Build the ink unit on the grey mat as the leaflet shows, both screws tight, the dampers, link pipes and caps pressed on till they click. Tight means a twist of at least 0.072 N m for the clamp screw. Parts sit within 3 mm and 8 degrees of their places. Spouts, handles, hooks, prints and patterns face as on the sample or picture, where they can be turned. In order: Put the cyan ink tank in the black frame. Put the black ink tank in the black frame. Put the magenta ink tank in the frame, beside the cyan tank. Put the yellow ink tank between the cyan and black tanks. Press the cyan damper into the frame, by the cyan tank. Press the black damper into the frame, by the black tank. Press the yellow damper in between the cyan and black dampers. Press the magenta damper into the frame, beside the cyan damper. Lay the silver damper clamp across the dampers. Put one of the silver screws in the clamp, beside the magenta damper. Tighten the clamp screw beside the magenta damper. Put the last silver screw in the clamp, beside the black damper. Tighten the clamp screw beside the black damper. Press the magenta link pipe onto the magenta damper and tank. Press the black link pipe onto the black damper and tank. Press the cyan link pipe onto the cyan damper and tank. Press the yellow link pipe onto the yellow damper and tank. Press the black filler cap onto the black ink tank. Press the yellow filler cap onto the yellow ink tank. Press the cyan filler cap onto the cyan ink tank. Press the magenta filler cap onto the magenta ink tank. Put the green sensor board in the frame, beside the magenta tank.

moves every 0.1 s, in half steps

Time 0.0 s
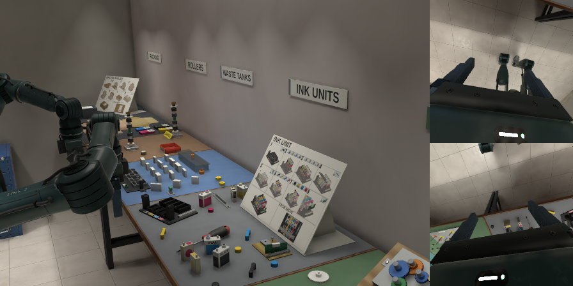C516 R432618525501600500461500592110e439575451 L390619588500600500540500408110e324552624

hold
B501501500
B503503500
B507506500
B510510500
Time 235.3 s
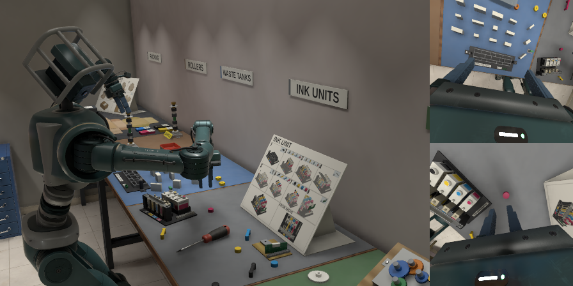C516 R487651647500600500598500519024e482604570 L399599745536593500542484411110e326600751

B512500555
B513500564
B514500568
B513500566
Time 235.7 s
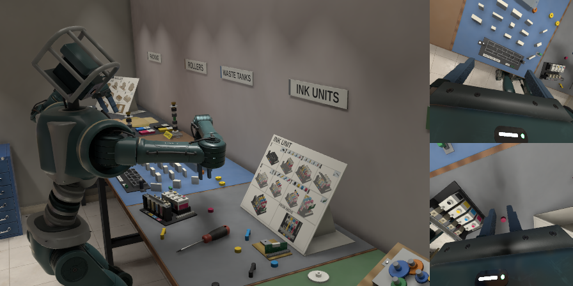C516 R485651671500600500593500538024e495604594 L380600751536593507558483420110e308600744

B512500558
B510500546
B507499532
B503499515
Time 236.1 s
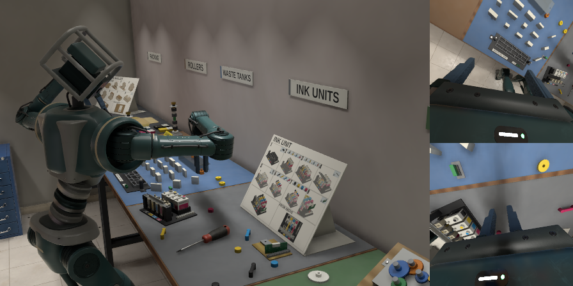C516 R482651687500600499587500549024e502604614 L367600753535593511568483428110e295600736

hold
hold
hold
hold
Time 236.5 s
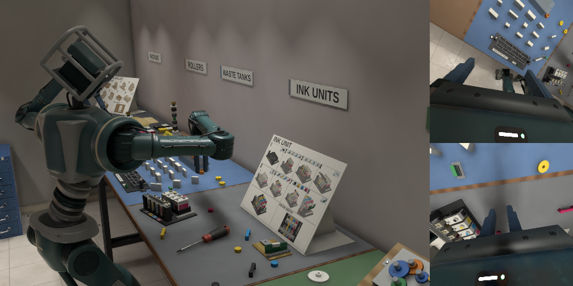C516 R482651687500600500587500549024e502604615 L368600753535593511568483428110e295600735

R516498501500486500500
R536496502498470498500
R560502505498452498500
R579514508498438498500
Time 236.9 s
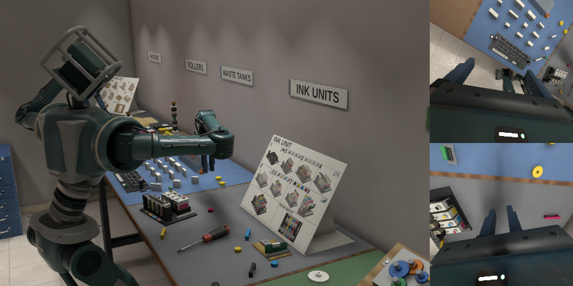C516 R491652687501600499572500570024e502603614 L367600753535593511568484428110e295600735

R593522507498428496500
R597524509498424494500
R599524509500422494500
R599526509500420494500
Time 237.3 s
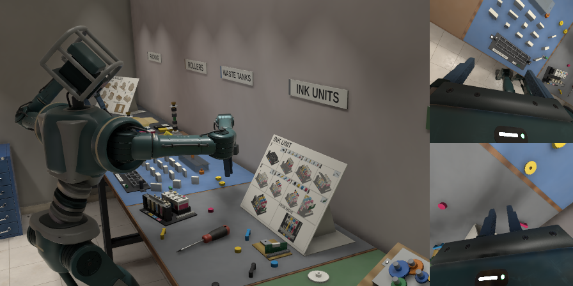C516 R512657689505600499525500597024e502603615 L367600753535593511568484428110e295600735

R599526509500420494500
R599526511502420494500
R593524511502424494500
R585524510502430494500
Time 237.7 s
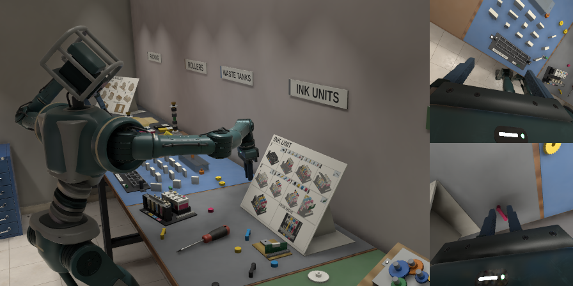C516 R532662691508600503469500595024e501604619 L368600753535593511568484428110e295600735

R569518508502444496500
R548514505502460496500
R524506505502478498500
hold
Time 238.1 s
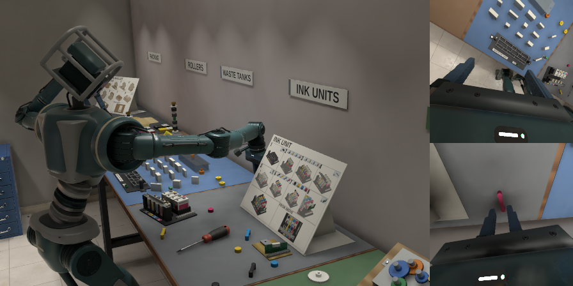C516 R541664692508600506447500584024e499605624 L368600753535593511568484428110e295600735

hold
hold
R500512500
R498528500
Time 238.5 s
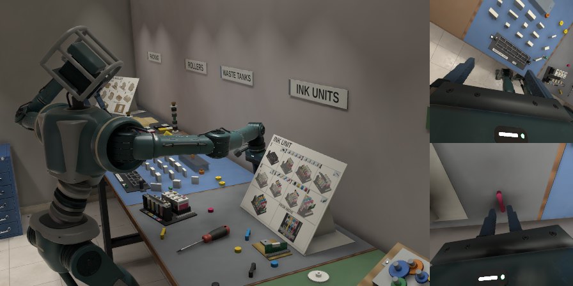C516 R541666692508599506447500585024e499606624 L367600753535593511568484428110e295600735

R498540500
R498540500
R500534500
R500526500
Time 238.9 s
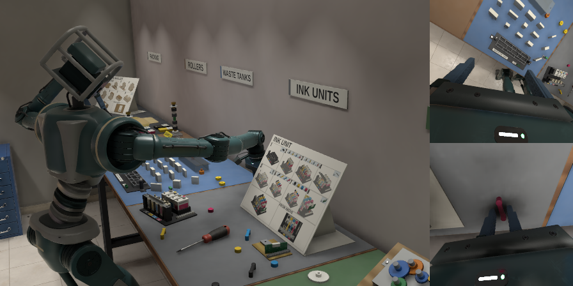C516 R541674692508599506447500585024e498609625 L368600753535593511568484428110e295600735

R500514500
hold
hold
R500500500500500498476
R500500500
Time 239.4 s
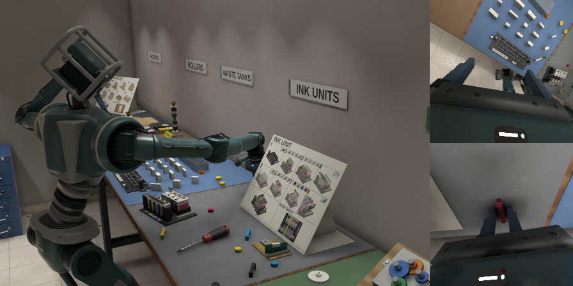C516 R540675692509599506447500585022e497610625 L368600753535593511568484428110e295600735

hold
hold
hold
hold
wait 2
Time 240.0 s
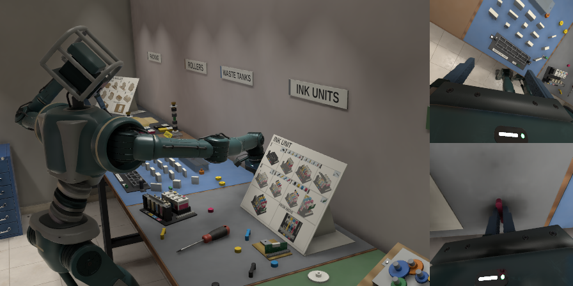C516 R540675692509599506447500585009e498610625 L368600753535593511568484428110e295600735

R492484500500510500500
R482466501500522500500
R456456504500542502500
R432454506500562502500
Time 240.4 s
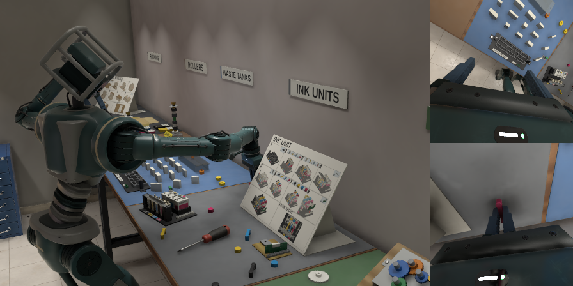C516 R534668693510599504467500594009e499608622 L368600753535593511568484428110e295600735

R416452506500574502500
R410454507500580502500
R406454507498582502500
R406456507498582502500
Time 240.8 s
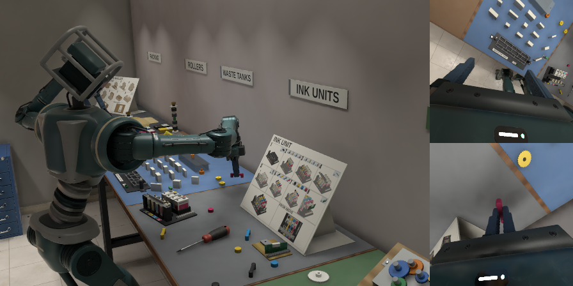C516 R515658694510599497524500597009e500604620 L368600753535593511568484428110e295600735

R408458507498580500500
R414460507500574500500
R432468506500558502500
R454478502500542502500
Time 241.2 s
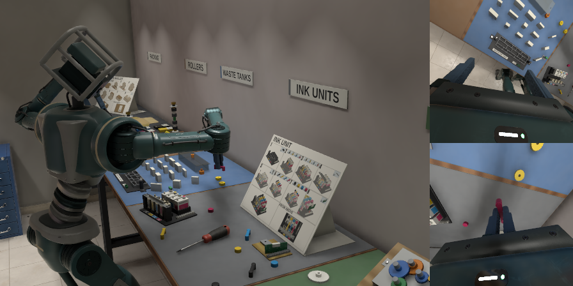C516 R499650695508599493566500575009e499602624 L367600753535593511568484428110e295600735

R476488501500524500500
hold
R500500502
hold
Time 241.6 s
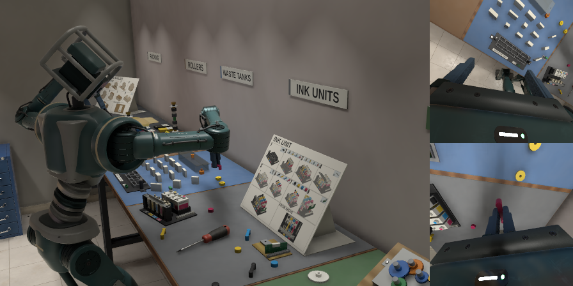C516 R497649696508599493571500570009e499601625 L368600753535593511568484428110e295600735

B499500499
B494497491
B485493475
B475489458
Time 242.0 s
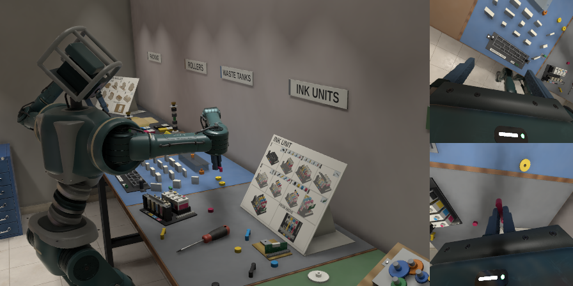C516 R498650686508599492574500567009e497601619 L372600750535593509564483425110e297600735

B466486444
B460484435
B459483432
B460483434
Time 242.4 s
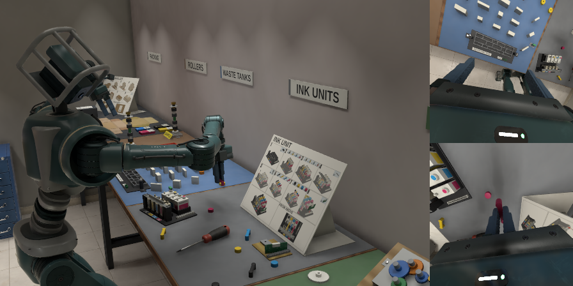C516 R500649645506599491586499552009e486601581 L387599732536593503549484414110e311600732

R498500501 B465485442
B472489454
B482493470
R502502504498500501500 B493497487
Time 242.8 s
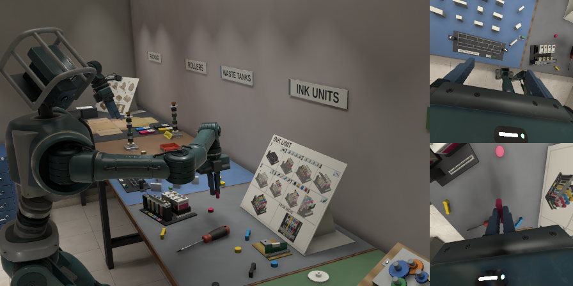C516 R496649620505599491591499541009e473601554 L395599719536593499538484409110e320600729

hold
hold
hold
R499498498
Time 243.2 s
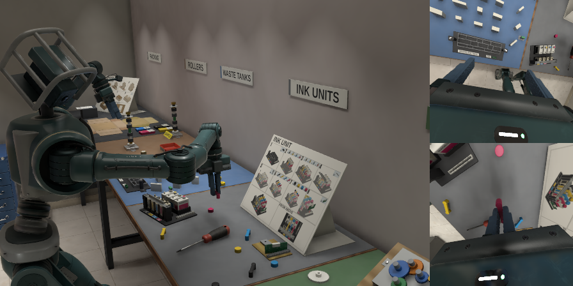C516 R496649621505599490591500541009e473601554 L395600720536593499538484409110e321600729

hold
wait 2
E502500
E519500
E548500
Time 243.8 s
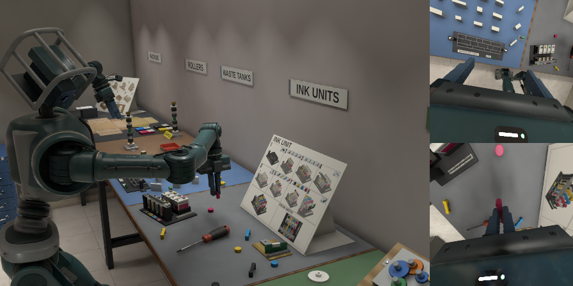C516 R496649621505599490591500541009e473601554 L395600720536593498538484409110e321600729

E580500
E598500
E595500
E571500
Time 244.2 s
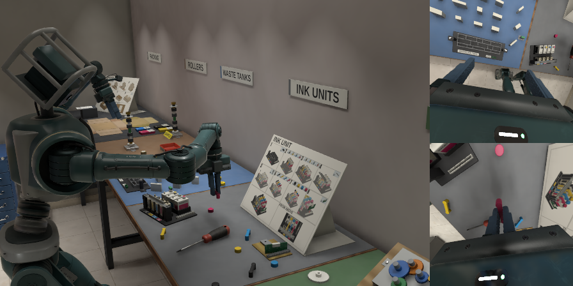C516 R496649621505599490591500541009e473601554 L395600720536593498538484409110e321600729

hold
hold
hold
hold
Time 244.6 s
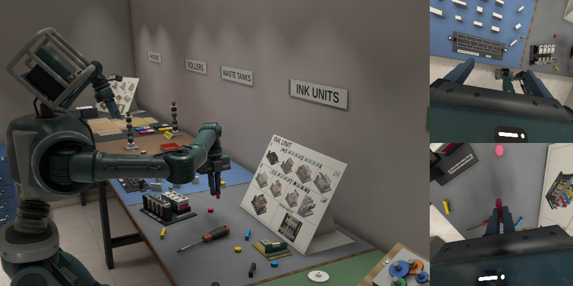C516 R496649621505599490591500541009e473601554 L395600720536593498538484409110e321600729

hold
hold
R498500502500502500500
R487496507500514500500
R472494513500528500500
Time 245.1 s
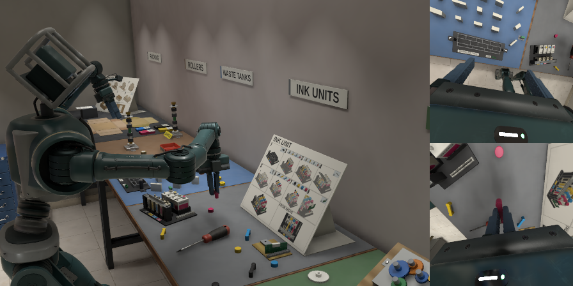C516 R495649622504599490594500534009e473601554 L395600720536593498538484409110e321600729

R452500521500546500500
R433510529500562500500
R422516536500572500500
R418518538500578502500e497502526
